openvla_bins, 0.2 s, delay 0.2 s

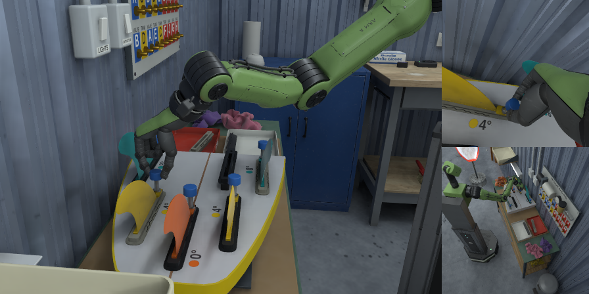R -128 48 773, -1 93 37, -92 -15 35, 10, tips 15 30 124, 15 66 126, 7 44 70, -10 41 63. Base. Camera 485, 1 -93 -36

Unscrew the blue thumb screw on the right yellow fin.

128 128 128 128 128 128 0 126 130 128 129 127 128 128 128 128 128 128 128 128 128 128
